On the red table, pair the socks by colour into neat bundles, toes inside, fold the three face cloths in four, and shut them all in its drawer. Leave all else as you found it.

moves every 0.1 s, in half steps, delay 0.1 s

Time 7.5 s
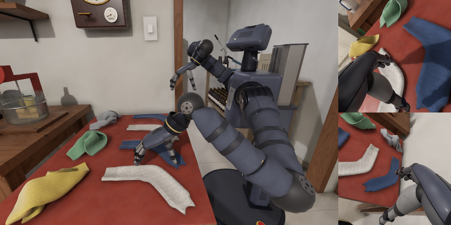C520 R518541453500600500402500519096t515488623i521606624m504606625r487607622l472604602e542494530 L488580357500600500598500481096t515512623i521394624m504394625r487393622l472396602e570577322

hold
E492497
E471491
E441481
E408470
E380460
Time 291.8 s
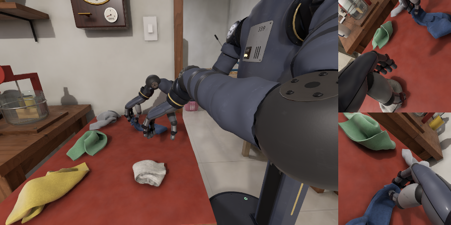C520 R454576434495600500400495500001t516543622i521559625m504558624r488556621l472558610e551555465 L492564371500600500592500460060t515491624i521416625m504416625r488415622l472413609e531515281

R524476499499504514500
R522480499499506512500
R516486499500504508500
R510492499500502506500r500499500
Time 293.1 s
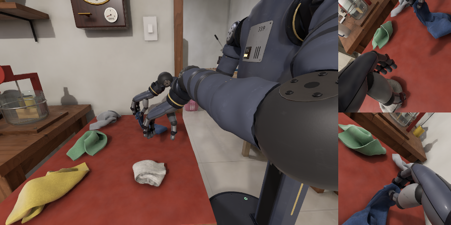C520 R461569434481598501402481506000t516543621i521559625m504558624r488555621l473557610e560558465 L492564371500600500592500460060t515491624i521416625m504416625r488415622l472413609e531515281

R532488496501510514500
R534492494503512514500
R534496494503512514500
R534502494503512514500
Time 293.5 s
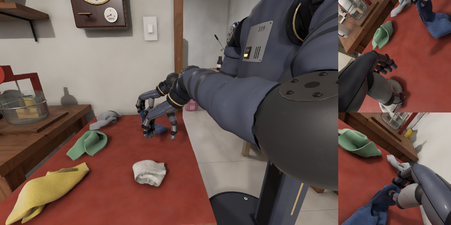C520 R468567433471596504405471514000t516543621i521559625m504558624r488555621l473557610e571561462 L492564371500600500592500460060t515491624i521416625m504416625r488415622l472413609e531515281

R536508492503512514500e546504503
R536512490503512514500e541500514
R534516492503512514500e542500504
R532518490503512514500e544502492
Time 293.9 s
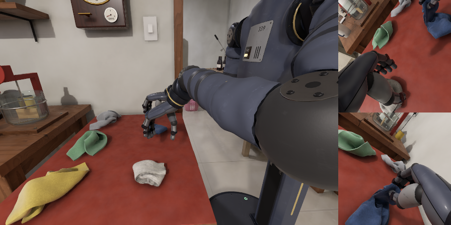C520 R475569431462592509411461522000t516543621i521559625m504558624r488555621l473557610e581562463 L492564371500600500592500460060t515491624i521416625m504416625r488415622l472413609e531515281

R529520488505512514500e534500498
R526522491505512512500e524498507
R522526493503510512500e524500503
R520530493503508510500e528500494
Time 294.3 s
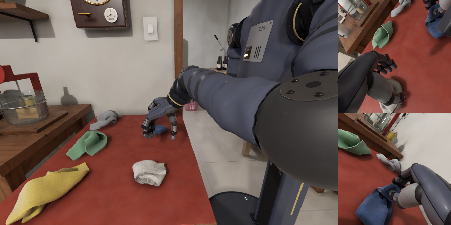C520 R481573429454588515417452528000t516543621i521559625m504558624r488555621l473557610e587562463 L492564370500600500592500460060t515491624i521416625m504416625r488415622l472413609e531515281

R518532493502506508500e526500491
R514528493502504504500e518500493 L500500500
R510524495
R506518498
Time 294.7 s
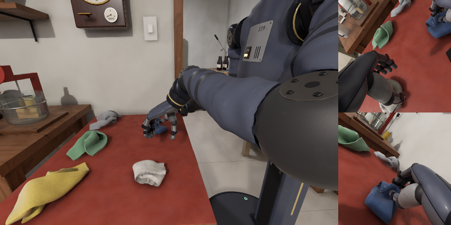C520 R484579428451585519421447530000t515544621i521559625m504558624r488555621l473557610e591562461 L492564371500600500592500460060t515491624i521416625m504416625r488415622l472413609e531515281

R504512500
hold
R500502500
hold
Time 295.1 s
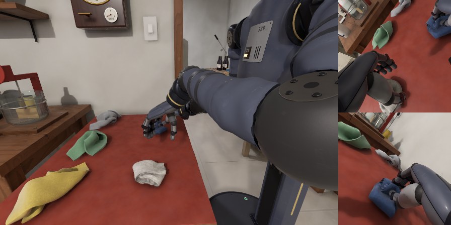C520 R485581428451585519420447530000t515544621i521559625m504558624r488555621l473557610e592562461 L492564371500600500592500460060t515491624i521416625m504416625r488415622l472413609e531515281

hold
hold
R502500500t501504499i499494499
R504500500t501502500i499496499
Rt500501500
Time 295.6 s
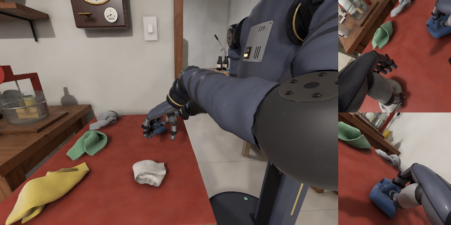C520 R485581428451585519420447530000t515543622i521559625m504558624r488555621l473557610e592562461 L492564371500600500592500460060t515491624i521416625m504416625r488415622l472413609e531515281

R502500500t500498500i500498499m500501500r500502500l500502500
R504500500t500492502i500502500m500504501r500506500l499506500
Rt500488502i500505501m500506501r500509500l500509500
Rt500489502m500505501
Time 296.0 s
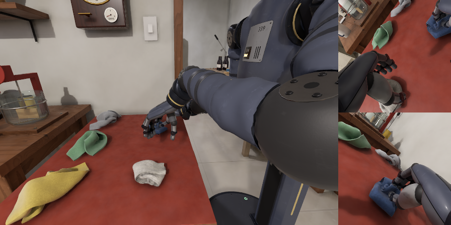C520 R485581428451585519420447530010t515536624i521561625m504561625r488560621l472562610e593562461 L492564371500600500592500460060t515491624i521416625m504416625r488415622l472413609e531515281

R502500500t500491501i500506500m500506500r500507500l500507500
R504500500
hold
hold
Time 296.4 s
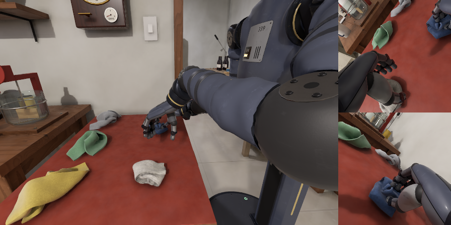C520 R486581428451585519421447530024t515528624i521566625m504567625r488567621l472569610e593562461 L492564371500600500592500460060t515491624i521416625m504416625r488415622l472413609e531515281

hold
hold
R502494498498500498500t500498500i500501500m500501500r500501500l500501500
R506486496498498494500t500495500i500504500m500504500r500504500l500504500
R512474495495498488500
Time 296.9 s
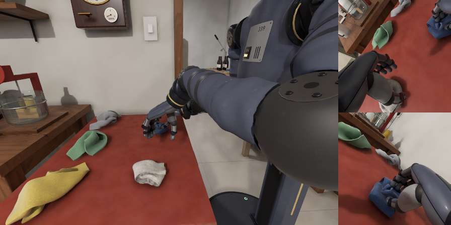C520 R487580427452586518419449530027t515526624i521568625m504568625r488568621l472570610e593562461 L492564371500600500592500460060t515491624i521416625m504416625r488415622l472413609e531515281

R516464497493498482500t500496500i500504500m500504500r500504500l500504500e482500509
R514462501493494476500t500496500i500504500m500504500r500504500l500504500e471500512
R508466506493492474500t500496500i500504500m500504500r500504500l500504500e468502508
R505470514493490474500t500496500i500504500m500504500r500504500l500504500
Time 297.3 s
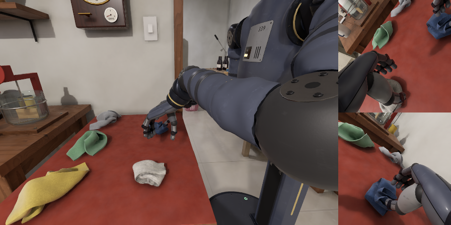C520 R490573427466593511412464530037t515521624i521573625m504573625r488573621l472576610e589562463 L492564371500600500592500460060t515491624i521416625m504416625r488415622l472413609e531515281

R501472524493488474500t500496500i500503500m500503500r500504500l500504500
R500476538493488474500t500496500i500503500m500503500r500504500
R499478550495486476500t500496500i500503500m500503500r500504500l500503500
R497482562497484476500
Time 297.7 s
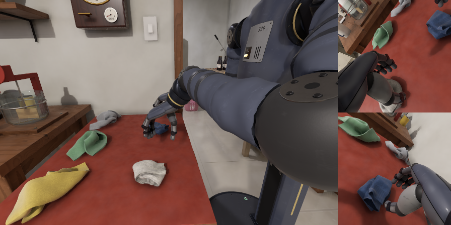C520 R491568434483598504404482522046t515516624i521577625m504577625r488578621l472580610e582561468 L492564371500600500592500460060t515491624i521416625m504416625r488415622l472413609e531515281

R496486570497482478500t500498500i500502500m500502500l500502500
R496488572497482480500
R498492568497484484500
R499496550497488488500
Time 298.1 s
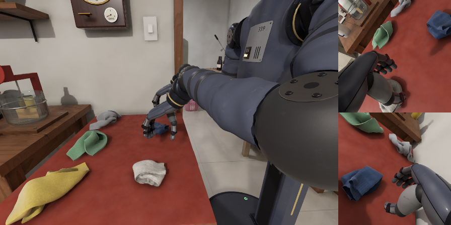C520 R491565449497600500401497510049t515515624i521579625m504579625r488580621l472581610e578556481 L492564371500600500592500460060t515491624i521416625m504416625r488415622l472413609e531515281

R498500532500494492500
R499500516
R500498504500500500500
hold
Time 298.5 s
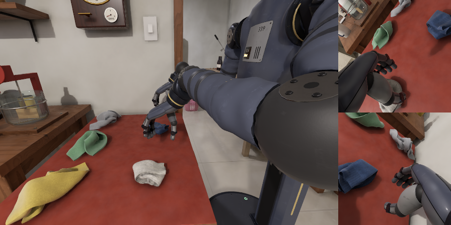C520 R491565453500600500400500507049t515515624i521579625m504579625r488580621l472581610e578554484 L492564371500600500592500460060t515491624i521416625m504416625r488415622l472413609e531515281

R500500500
Lt500499500r500501500l500501500
R498500494 L498500494500496500500
R497500484t500502500r500499500l501499500 L495500486500492500500t500497500i500503500m500503500r500503500l500503500
R494500470500504500500t501506500i500498501m500499500 L489500475502486500500t500495500m500501500
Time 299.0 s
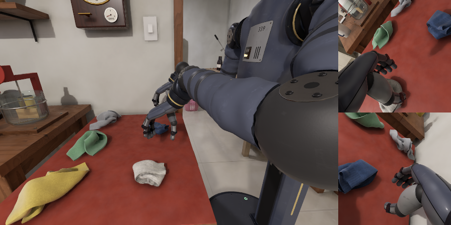C520 R490565452500600500400500507049t515515624i521579625m504579625r488580621l472581610e577555483 L492564370500600500592500462059t515490624i521416625m504416625r488416622l472414609e532515281

R492502460500506500500t500503500i500497500m500497500r500497500 L484502465502482500500t500497500i500504500m500503500r500503500l500503500
R487502453500508500500t500504500i500498500m500498500l500498500 L480502459500478500500t500498500i500501500m500501500r500504500l500503500e511490485
R485504451500508500500t499500500i500498500m500497500r500497500l500499500 L480504457500476500500t501493500i500504500m500503500r500505500l500505500
R485506453500510500500t500503500i500498500m500499500l500497500 L480506461500476500500t500496500i500505500m500505500
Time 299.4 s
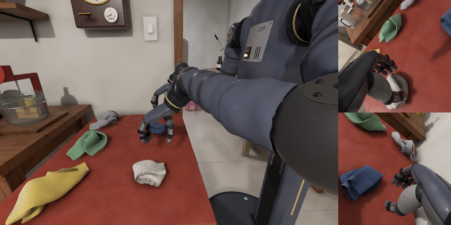C520 R488565444500600500401500512043t515519624i521576625m504577625r488577621l473580610e572557476 L489564362500600500597500475052t515487624i521420625m504419625r488420622l472419609e535514277

R486508457500510500500t500499500m500498500l500499500 L482508463500478500500t500496500m500505500r500504500l500504500
R486510463500510500500t501504500i500498500m500499500l500498500 L484508467500480500500t500501500i499500500m500502500
R486512467500510500500t500499500i500499500m500499500e480506473 L484510473500482500500t500496500i500502500
R484514473500512500500 L487512479500484500500t500499500m500502500
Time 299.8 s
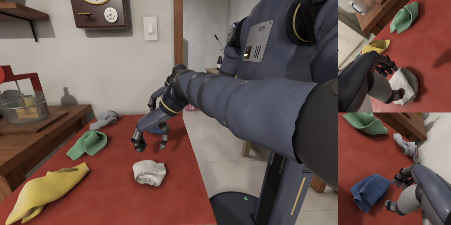C520 R485567436500600500402500518040t515520624i521574625m504575625r488576621l473578610e568559469 L485566356500600501599500489044t515482624i521424625m504423625r488424622l472423609e537514276

R485516477500512500500i500501500 L489518483500486500500t500496500i500503500
R485528481500512500500 L491528486500488500500t500501500i500501500
R485538485500512500500 L491538490500490500500
R489542491500508500500 L496544494t500501500
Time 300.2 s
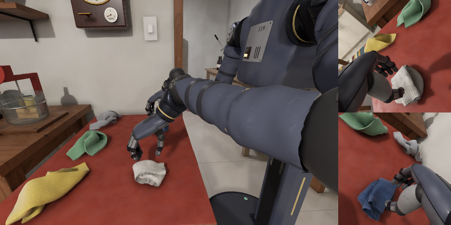C520 R482572430500600500404500528041t515519624i521575625m504575625r488576621l473577610e566560463 L482571351500600501600500500040t515480624i521426625m504425625r488425622l472423609e538517276

R496542496 L498544498e502512506
R500538500 L500540502
R502532502 L500534502
R500522500 L502526500
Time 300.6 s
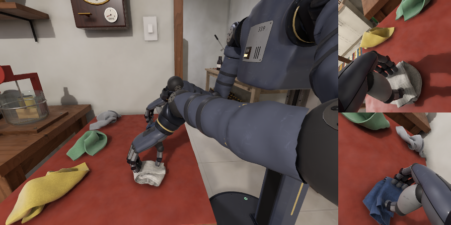C520 R481581429501600500405501530041t515519624i521575625m504575625r488576621l473577610e569561462 L482580351500600501600500502040t515481624i521426625m504425625r488425622l472423609e539520277

R500514500 L502516498
hold
L500502500
hold
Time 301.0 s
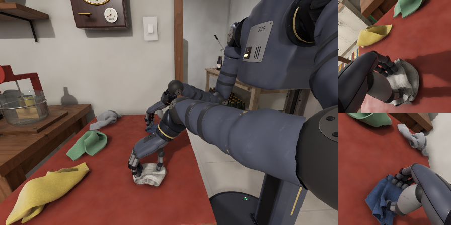C520 R481583429500600500405500530041t515519624i521575625m504575625r488576621l473577610e569561462 L482583351500600501600500502040t515481624i521426625m504425625r488425622l472423609e539520278

hold
L500502500
R500502500i501499500
hold
Lt499501500
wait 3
R502502496i499500500 L498500496
R503502490500498500500 L494500492
R507502478500496500500m500500501 L489502485
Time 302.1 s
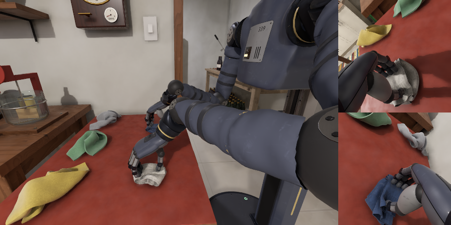C520 R481583429500600500405500530040t515519624i521574625m504575625r488576621l473577610e569561462 L482583351500600501600500502040t515481624i521426625m504426625r488425622l472423609e539520277

R508502468500494500500t501500500 L485502477m501500500
R512502459500492500500e492498502 L480500471
R514502455500490500500e485494515 L480500469500498500500
R513502453500490500500i500501500e488496505 L478500469t501500500
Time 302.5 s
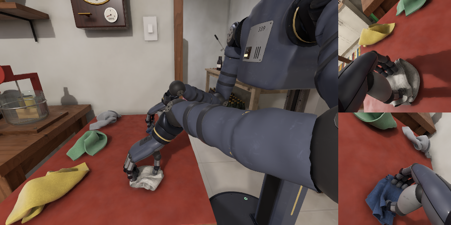C520 R483583422500600500403500525040t515520624i521574625m504575626r488576621l473577610e568561462 L478583346500600501600500502041t515481624i521426625m505426625r488425622l472423609e541518275

R513502453498490500500t501499500e494500492 L478502467
R515502451498490500500m501500499e490498497 L478502467m499499500
R515502451500488500500i501500500e482496503 L478502465t500499500m499499501
R513504453500488500500e484498497 L478500467
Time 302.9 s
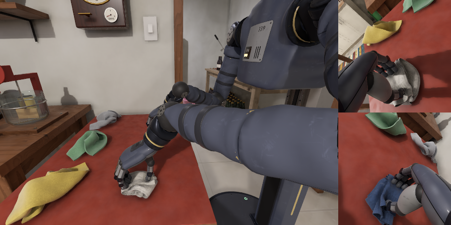C520 R486583413500600500402500518040t515520624i521575625m504574625r488576621l473577610e565560461 L474583339500600501600500502041t516481624i521426625m504426625r488425622l472423609e542516273

R514504455500490500500e489500489 L480502467t499499500
R513502453500490500500e485498491 L478502467
R515502453498490500500m499500501e478494497 L478502467
R514502457498492498500i500499501e482496495 L480502471
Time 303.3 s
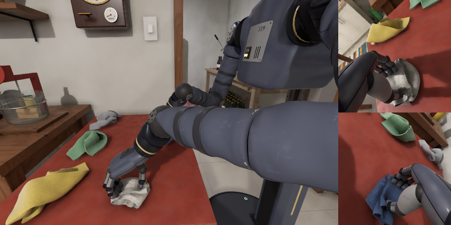C520 R488583403499600501401499510040t515520624i521575625m505574625r488576621l473577610e562560460 L469583332500600501600500502040t515481624i521426625m504426626r488425622l472423609e543513271

R510502463500492498500t501498501 L485502475
R507502474500494500500 L489500483
R505502484 L493502488m500499500
R503502490498498500500t502499500i500500499m500500499 L496502494
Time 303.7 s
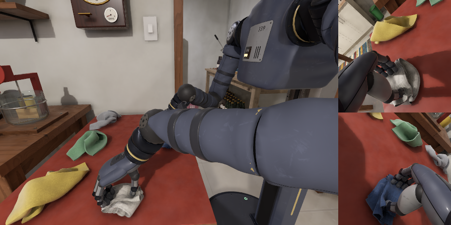C520 R490583397500600501400500506040t515519625i521574626m504574626r488576621l473577610e560560458 L466583328500600501600500502040t515481624i521426625m504426626r488425622l472423609e543512270

hold
Ri499501499
Rm500501500
hold
Rm500501501e473488523
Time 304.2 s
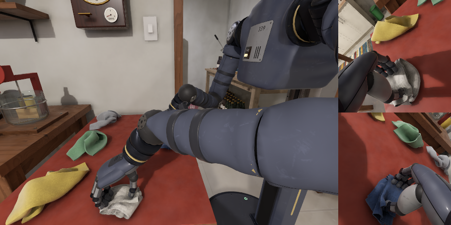C520 R491583396500600500400500505041t515519624i520574625m504574625r488576621l473577610e560560458 L466583327500600501600500503040t515481624i521426625m504425625r488425622l472423609e543512270

Rt501500500e446474543
Re433464550
Ri501500500e434460544
Re434456540 Lm499499499
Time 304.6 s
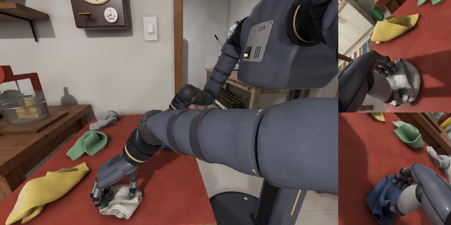C520 R491583396500600500400500505041t516519624i520575625m504575625r488576621l473577610e548553467 L466583327500600501600500503040t515481624i521426625m504425625r488425622l472423609e543512270

Re436454534
Re437450527
Ri500500501e439446523
Re441444517 Lm500500501
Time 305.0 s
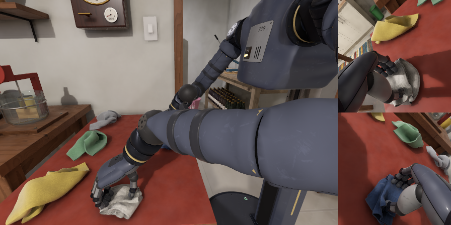C520 R491583396500600500400500505041t516519624i521575625m504575625r488576621l473577610e534542473 L466583327500600501600500503040t515481624i521426625m503425624r488425622l472423609e543512270

R500502498t500500501e454456509 L500500500m501500501
R502502492e476480499 L500496500
R505504484500496498500 L500488500
R510504471500492498500t501500500 L500480500
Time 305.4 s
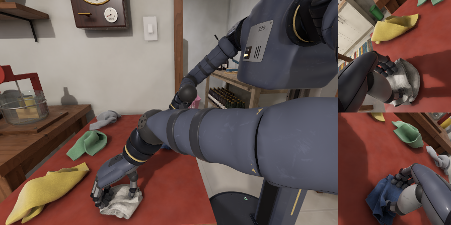C520 R491583395500600500400500505040t515519625i521574626m504575625r488576621l473577610e528537474 L466582327500600501600500503040t515481624i521426625m504425625r488425622l472423609e544512270

R514502459500490500500t501500499 L498472498
R515502451500490500500 L498468498
R513504447500490500500i500500499 L500468498
R513504447500490500500t501499500m501500500 L500468496
